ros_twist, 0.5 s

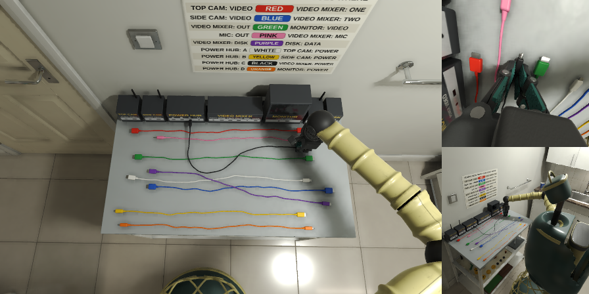R 745 -451 18, 1 -1 -100, -100 9 -1, 11. Base. Camera 371 -115 1119, 33 -1 -94, -4 -100 0

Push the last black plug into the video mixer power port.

twist: {linear: {x: 0.001, y: 0.003, z: 0.052}, angular: {x: 0.00, y: 0.00, z: 0.05}}
gripper: {position: 0.000}
cmd_vel: {linear: {x: 0.000, y: 0.000}, angular: {z: 0.000}}
